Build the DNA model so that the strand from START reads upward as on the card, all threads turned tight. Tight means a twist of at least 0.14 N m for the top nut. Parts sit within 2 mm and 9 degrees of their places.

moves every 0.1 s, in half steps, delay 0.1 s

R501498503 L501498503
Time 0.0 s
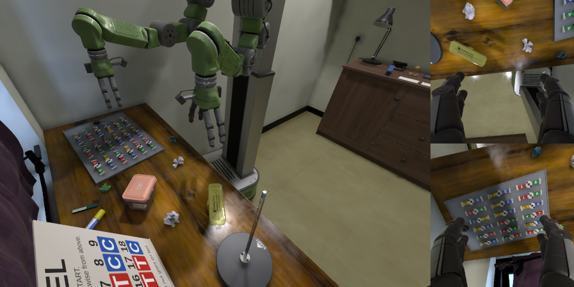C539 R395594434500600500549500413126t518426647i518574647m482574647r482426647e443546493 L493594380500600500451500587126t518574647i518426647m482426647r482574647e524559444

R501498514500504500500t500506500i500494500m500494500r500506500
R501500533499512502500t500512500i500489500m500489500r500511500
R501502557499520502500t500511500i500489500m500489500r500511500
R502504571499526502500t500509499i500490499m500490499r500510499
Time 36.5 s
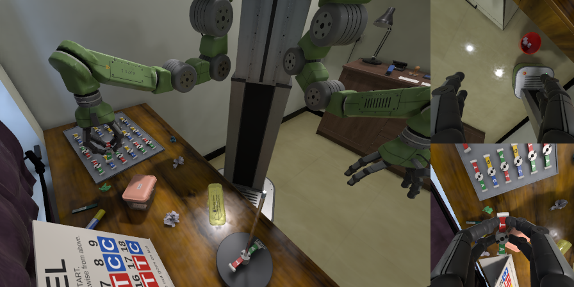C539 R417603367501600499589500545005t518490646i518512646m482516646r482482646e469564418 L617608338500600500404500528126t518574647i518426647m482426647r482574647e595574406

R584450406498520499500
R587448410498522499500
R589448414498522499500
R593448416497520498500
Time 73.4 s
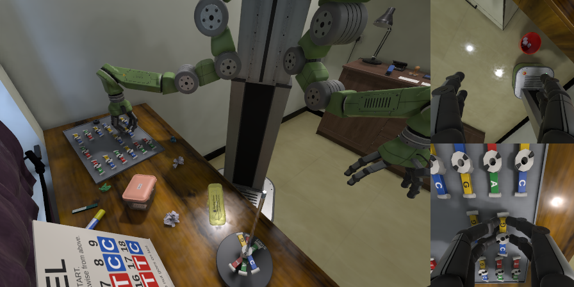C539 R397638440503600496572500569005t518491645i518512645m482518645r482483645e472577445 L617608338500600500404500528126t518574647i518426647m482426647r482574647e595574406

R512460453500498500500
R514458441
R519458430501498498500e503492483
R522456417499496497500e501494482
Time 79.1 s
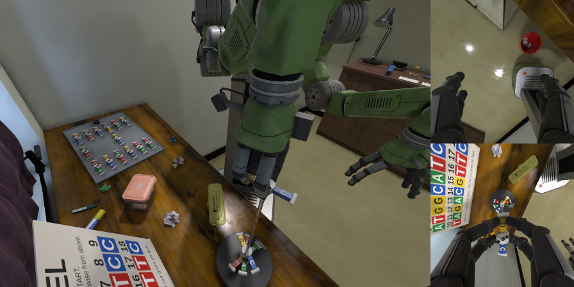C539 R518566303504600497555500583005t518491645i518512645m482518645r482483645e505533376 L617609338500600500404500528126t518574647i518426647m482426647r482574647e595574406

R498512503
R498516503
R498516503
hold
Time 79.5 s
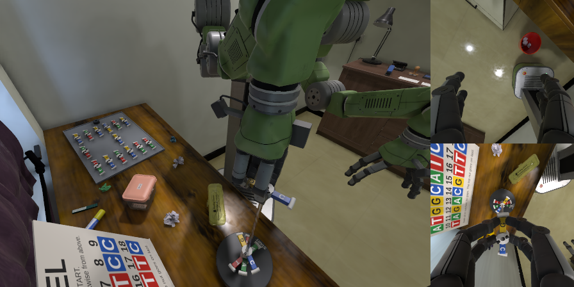C539 R518569303504600497555500583005t518491645i518512645m482517645r482483645e505535376 L617608338500600500404500528126t518574647i518426647m482426647r482574647e595574406

hold
hold
Rt500488500i500507499m500479491r500520492
Rt500482503i500511502
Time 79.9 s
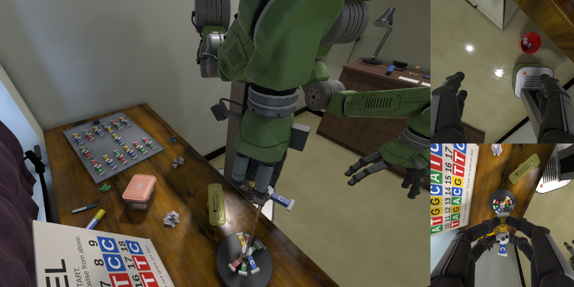C539 R518570303504600497555500583005t518490645i518512645m482518645r482483645e505536376 L617609338500600500404500528126t518574647i518426647m482426647r482574647e595574406

Rt500477505i500514504
Rt500477503i500514503r500521491
Rt500478500i500515502
Rt500482498i500515502m500484494r500516494
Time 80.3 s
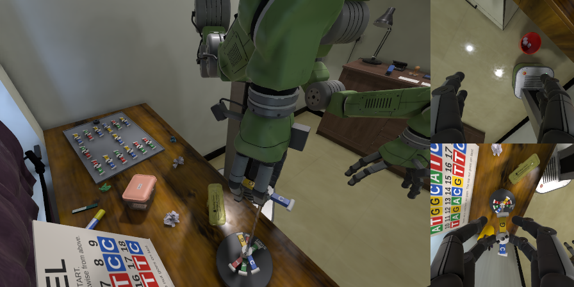C539 R518570303504600497555500583047t518463649i518527648m482518645r482483646e505536376 L617609338500600500404500528126t518574647i518426647m482426647r482574647e595574406

Rt500485497i500515501
Rt500491498i500515500
Ri500515499
hold
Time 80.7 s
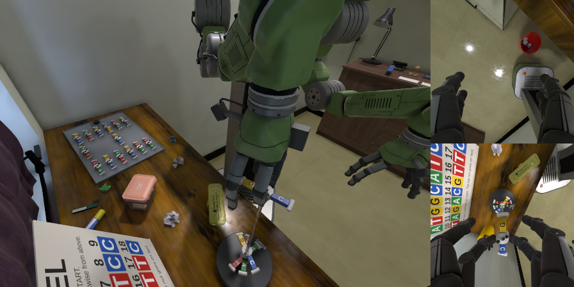C539 R518570303504600497555500583083t518446647i518545649m482518646r482483646e505536376 L617609338500600500404500528126t518574647i518426647m482426647r482574647e595574406

hold
hold
R498508503
R498520503498500496500
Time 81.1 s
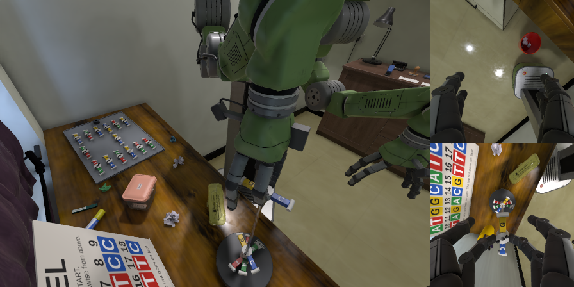C539 R518570303504600497555500583092t518445646i518553649m482518646r482483646e505536376 L617609338500600500404500528126t518574647i518426647m482426647r482574647e595574406

R498536503495500490500
R495550504490500485500
R495568504485500479500
R495580504481500473500
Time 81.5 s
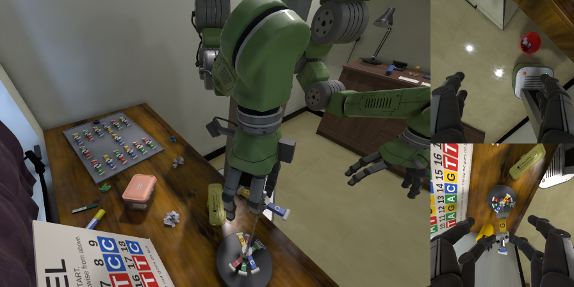C539 R518579303512599492555500584092t518445646i518553649m482518646r482482646e503546378 L617608338500600500404500528126t518574647i518426647m482426647r482574647e595574406

R496588507479500469500
R496590507481500470500
R498586503490500485500
R501582503501500503500
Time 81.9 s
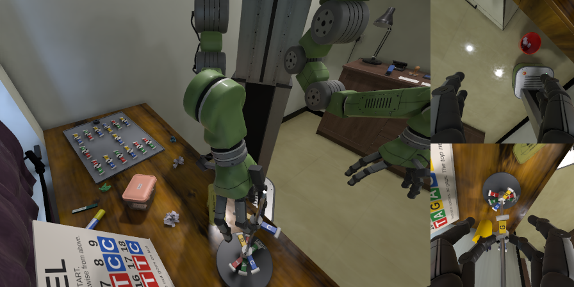C539 R517598303532593479555500584092t518445646i518553649m482518646r482482646e497570386 L617608338500600500404500528126t518574647i518426647m482426647r482574647e595574406

R501580503
R501582503
R499574502
R499564502
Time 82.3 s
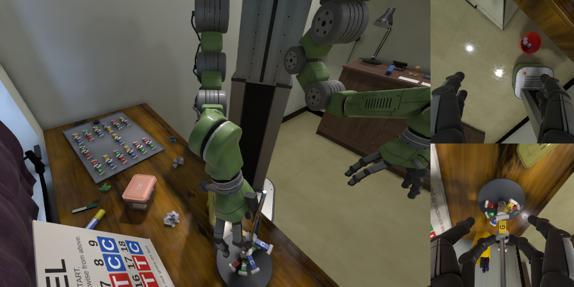C539 R518616303529594481555500584092t518445646i518553649m482518646r482482646e497577389 L618609338500600500404500528126t518574647i518426647m482426647r482574647e595574406

R499550502
R501540503
R501526503
R498516503
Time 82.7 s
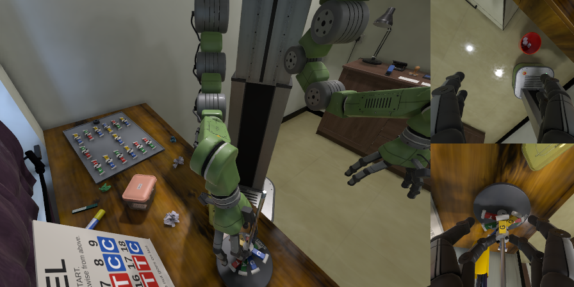C539 R517625303529594481555500584092t518445646i518553649m482518646r482482646e497581391 L617608338500600500404500528126t518574647i518426647m482426647r482574647e595574406

hold
hold
Rt500497500i500511498m500505500r500495500
Rm500507499r500493499
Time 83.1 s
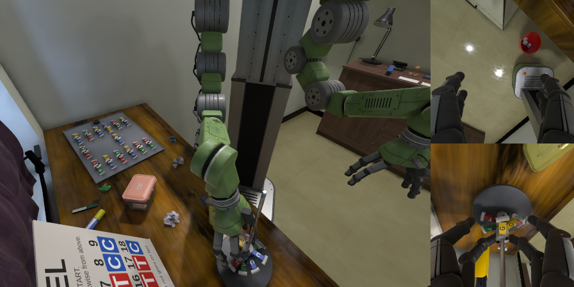C539 R517627303529594480555500584093t518445646i518554649m482518646r482482646e497582391 L617608338500600500404500528126t518574647i518426647m482426647r482574647e595574406

Rt500498500
Rm500509499r500491499
Rm500504501r500495501
R501498503r500498501
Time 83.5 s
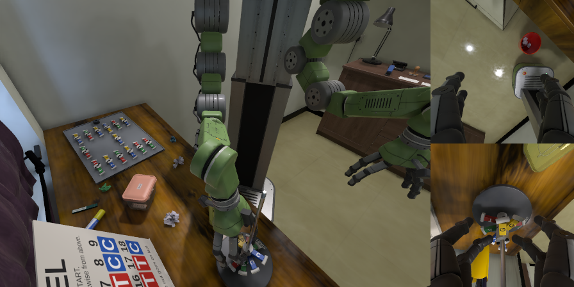C539 R517628303529594481555500584105t518442646i518564647m482526645r482474645e497582392 L617609338500600500404500528126t518574647i518426647m482426647r482574647e595574406

Rm500499502
Rr500502501
R499498502
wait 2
R498484503502500501500t500512500i500495500m500497500r500503500
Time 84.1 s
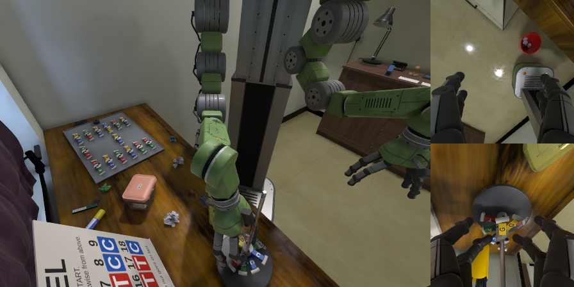C539 R518628303529594481555500584105t518442646i518564647m482526647r482474647e497582391 L617608338500600500404500528126t518574647i518426647m482426647r482574647e595574406

R496470502502500504500t500518500i500489500
R491458507502500504500t500517500i500488500m500497500
R485456514502502504500t500512500i500488500
R473454521502506504500t500512500i500488500
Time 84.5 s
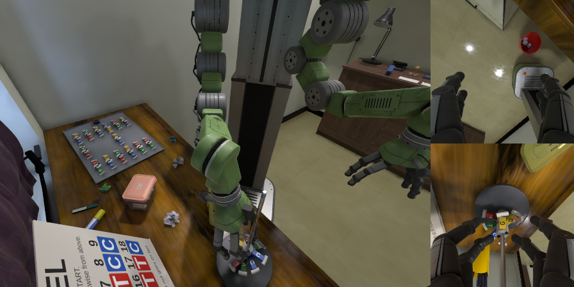C539 R517624303528594482555500584084t518456647i518557647m482524647r482476647e497580391 L617608338500600500404500528126t518574647i518426647m482426647r482574647e595574406

R464458530504512505500t500512500i500488500
R453462539504520505500t500512500i500488500
R443466548504526505500t500505500i500488500
R437470555505532503500t500504500i500488500
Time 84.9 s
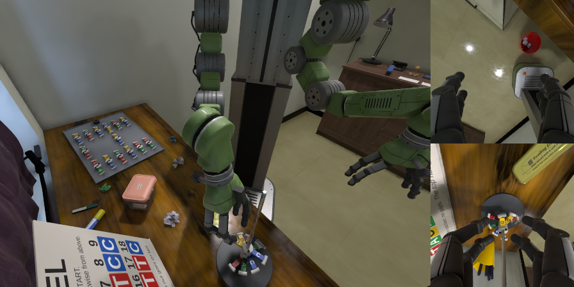C539 R509614309523595481562501578051t518473647i518541647m482523647r482477647e495580394 L617609338500600500404500528126t518574647i518426647m482426647r482574647e595574406

R429472560507538504500i500488500
R422476568507544504500t500503499i500497499m500497499r500504499
R417478572507548504500t500510497i500489497m500486496r500514496
R413484576508552502500t500499500i500496500m500501500r500499500
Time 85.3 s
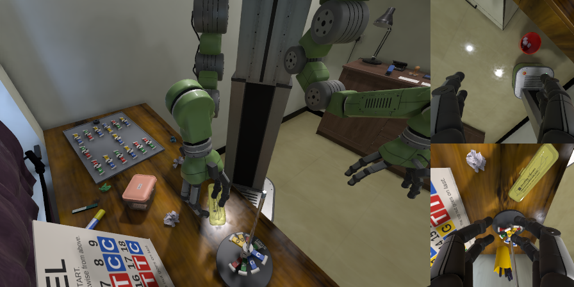C539 R495608321515597479581500559034t518477646i518528647m482522647r482477646e492582403 L617608338500600500404500528126t518574647i518426647m482426647r482574647e595574406

R408486580510556503500t500497501m500504501r500496501
R403490584510558503500i500500502
R402492586508560502500
R400494589509564501500i500499500
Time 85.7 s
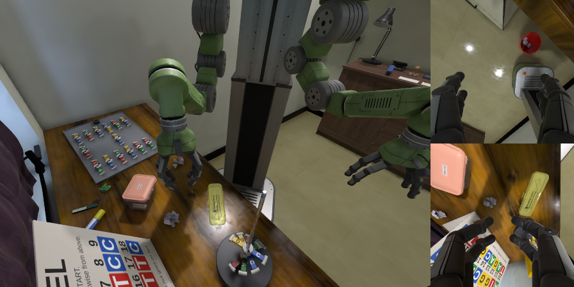C539 R475605337505598479597500523030t518477646i518524647m482522646r482478646e488583415 L617608338500600500404500528126t518574647i518426647m482426647r482574647e595574406

R399498591509568501500
R399500591509568501500
R398504593508570498500
R397506594508570498500
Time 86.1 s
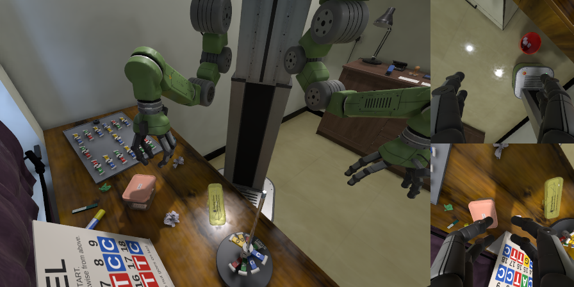C539 R454604356496599483597499475030t518477647i518523647m482522646r482478646e486582425 L617608338500600500404500528126t518574647i518426647m482426647r482574647e595574406

R397510594508572498500
R398512593505572499500
R400516594505572499500
R400518594507572497500
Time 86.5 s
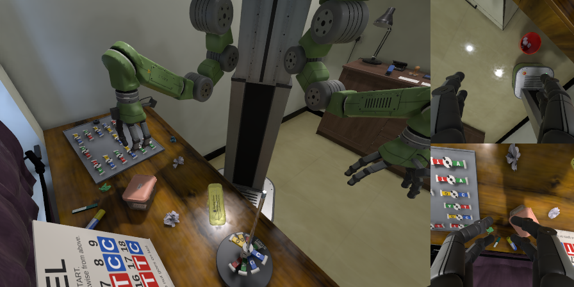C539 R432606375492599490572499431030t518477647i518523647m482522646r482478646e482580431 L617608338500600500404500528126t518574647i518426647m482426647r482574647e595574406

R400522594505570496500
R401524595504568498500
R404528594503568499500
R405532592503566499500
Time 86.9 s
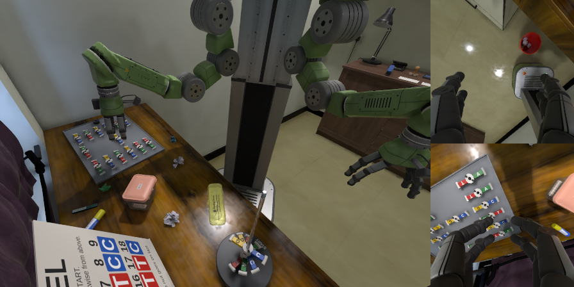C539 R411610394493600497529499404030t518477647i518523647m482522646r482478646e474581432 L617608338500600500404500528126t518574647i518426647m482426647r482574647e595574406

R409536590501564498500
R413538588500562500500
R416538582502558501500
R420538578502554501500
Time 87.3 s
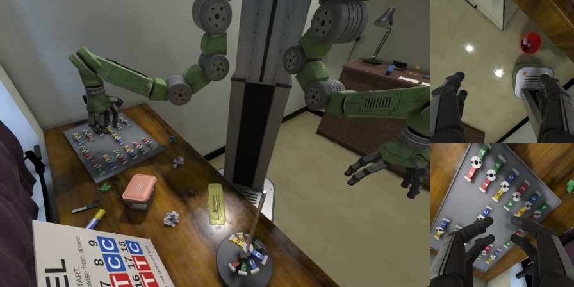C539 R394617410495600500488500401030t518477647i518523647m482522646r482478646e462586434 L617608338500600500404500528126t518574647i518426647m482426647r482574647e595574406

R427538575502550501500
R436538569499546502500
R441534563499542502500
R449532554501536503500
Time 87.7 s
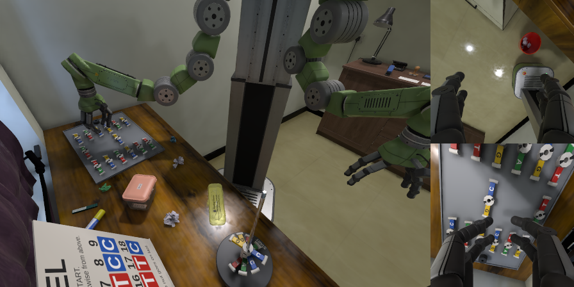C539 R376626427497600503449501414030t518477647i518523647m482522646r482478646e450588438 L617608338500600500404500528126t518574647i518426647m482426647r482574647e595574406

R456528546501530503500
R467522536501524503500
R476516528501518503500
R488512516501510503500
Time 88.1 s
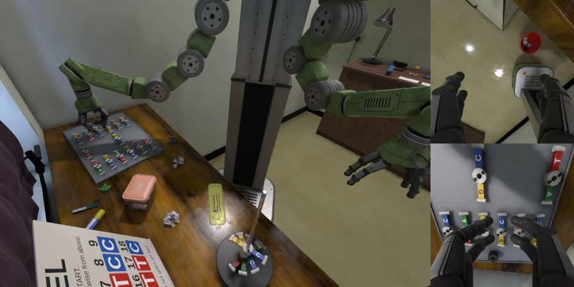C539 R366632437497600504431501428030t518477647i518523647m482522646r482478646e443585441 L617608338500600500404500528126t518574647i518426647m482426647r482574647e595574406

R498508508
R503506502
hold
hold
